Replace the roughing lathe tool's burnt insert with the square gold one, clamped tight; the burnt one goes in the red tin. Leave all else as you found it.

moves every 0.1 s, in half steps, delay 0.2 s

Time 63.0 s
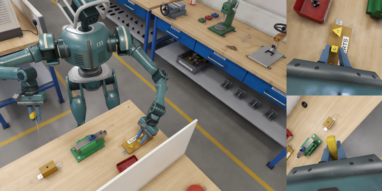C545 R389703402507589455400505494016e318674452 L512751410462587468436500577028e540713501

L500498500500500500497
hold
L500500500500500500497
hold
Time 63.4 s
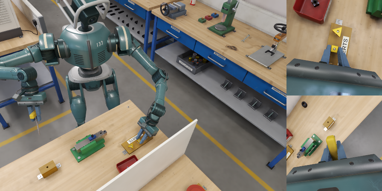C545 R389703402507589455400505494016e318674452 L512751410462587468436500577022e540713501

L500500500500500500497
hold
L500500500500500500497
L500500500500500500497
L500500500500500500497
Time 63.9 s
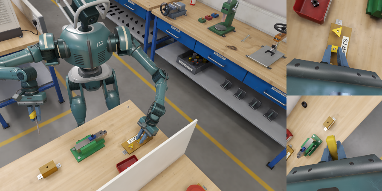C545 R389703402507589455400505494016e318674452 L512751410462587468436500577018e540713501

L500500500500500500497
L500500500500500500497
L500498500
L500490500
L498480501
L492470502
L482460504
L459454509
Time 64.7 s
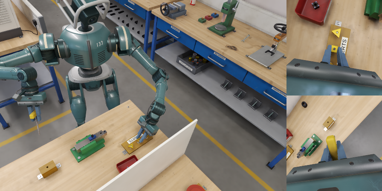C545 R389703402507589455400505494016e318674452 L511748410462587468436500577018e541712501

L438452514
L420462518
L414474520500502500500
L409482520499502498500
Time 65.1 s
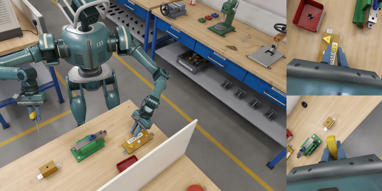C545 R389703402507589455400505494016e318674452 L501738412462587468436500577018e541710500

L409486520
L409494520
L415500519
L434504514
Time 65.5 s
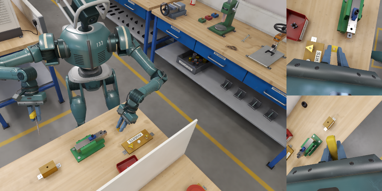C545 R389703402507589455400505494016e318674452 L481735417462587468437501577018e538711497

L455506511
L478504506
hold
L500500500
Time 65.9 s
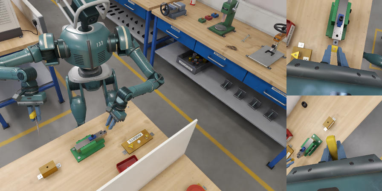C545 R389703402507589455400505494016e318674452 L469736420462587468437501577018e533714493

hold
L496500498
L487504489
L478508483
L481512484500498500500
L488514488
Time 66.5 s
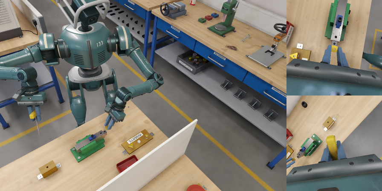C545 R389703402507589455400505494016e318674452 L467736419462587468437501577018e532714492

L495514496
L499510498
L500508500
L500508500
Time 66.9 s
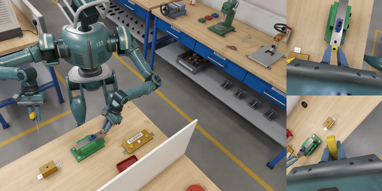C545 R389703402507589455400505494016e318674452 L464739416462587468436501577018e529715490

L500508500
L500508500
hold
hold
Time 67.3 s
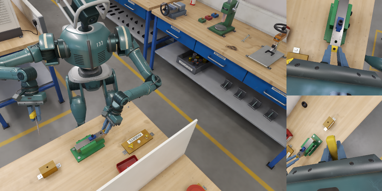C545 R389703402507589455400505494016e318674452 L464741416462587468436501577018e529715491

L500500500
hold
hold
hold
L500500500500500500512
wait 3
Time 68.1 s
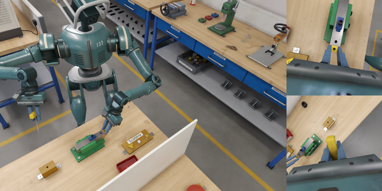C545 R389703402507589455400505494016e318674452 L464741416462587468436501577019e529715491

L498494497
L491476494
L476468484
L452478464
